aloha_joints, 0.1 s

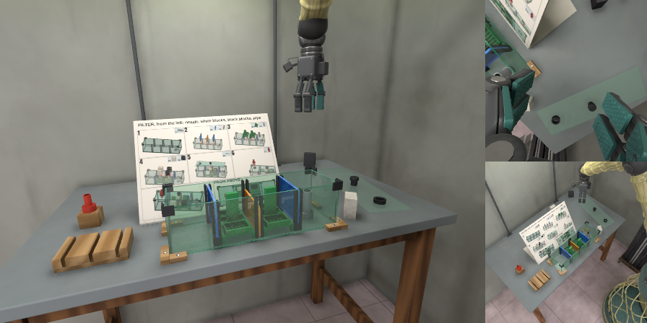R joints 153 10 -60 113 25 -48 -58, 424 -706 284, 0 -1 -100, -30 -95 1, 84. Torso joints 622. Base. Camera 337 138 341, 34 -90 -27, -94 -34 -3
[2.668, 0.170, -1.042, 1.967, 0.436, -0.830, -1.018, 0.75, 0.622, 0.000, 0.000, 0.000]

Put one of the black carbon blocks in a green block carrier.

[2.596, 0.192, -1.062, 1.877, 0.498, -0.884, -0.899, 0.75, 0.622, 0.000, 0.000, 0.000]
